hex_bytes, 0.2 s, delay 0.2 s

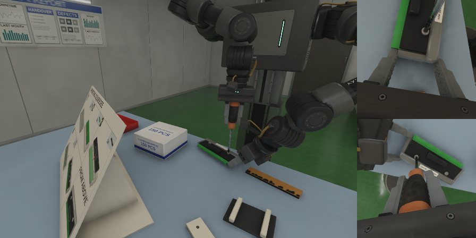R 188 234 588, 0 100 0, -98 0 21, 29. L 214 374 551, -35 79 50, 82 0 57, 58. Base. Camera 392, 0 36 93, 100 0 0

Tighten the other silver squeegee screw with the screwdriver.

7F68118077FC7F9DA8FF480080080080080080090F800800800
